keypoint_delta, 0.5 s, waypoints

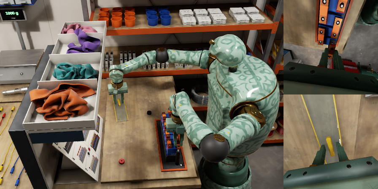R -155 1037 1282, 0 100 0, -98 0 -19, 32. L 149 924 842, 1 98 -18, 100 0 4, 15. Base. Camera 1077, -1 61 79, 100 2 0

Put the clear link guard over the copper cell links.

R501503499473500496523499505 L501522500493500499506500500 B500500500
